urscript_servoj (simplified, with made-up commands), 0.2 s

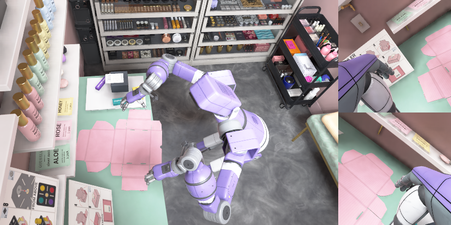R joints 119 45 -60 113 -116 98 -122, 548 -151 1020, 0 0 -100, 100 0 0, 96, tips 15 -12 123, 21 106 124, 4 106 125, -13 107 122. L joints 114 59 -33 117 76 -112 43, 472 274 1103, 0 0 -100, -100 0 0, 96, tips 15 12 123, 21 -106 124, 4 -106 125, -13 -107 122. Torso joints 325. Base. Camera 586 614 2180, -16 -52 -84, -98 17 8
right: servoj([2.0810, 0.7917, -1.0545, 1.9682, -2.0311, 1.7164, -2.1290])
right: rq_move(0)
right: set_thumb([0.015, -0.012, 0.123])
right: set_index([0.021, 0.106, 0.124])
right: set_middle([0.004, 0.106, 0.125])
right: set_ring([-0.013, 0.107, 0.122])
left: servoj([1.9923, 1.0348, -0.5749, 2.0363, 1.3306, -1.9626, 0.7583])
left: rq_move(0)
left: set_thumb([0.015, 0.012, 0.123])
left: set_index([0.021, -0.106, 0.124])
left: set_middle([0.004, -0.106, 0.125])
left: set_ring([-0.013, -0.107, 0.122])
set_torso([0.325])
set_base([0.000, 0.000, 0.0000])

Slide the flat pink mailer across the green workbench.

right: servoj([2.0807, 0.7978, -1.0515, 1.9749, -2.0283, 1.7165, -2.1277])
left: servoj([1.9965, 1.0328, -0.5744, 2.0417, 1.3330, -1.9678, 0.7644])
set_base([0.017, 0.018, 0.0037])
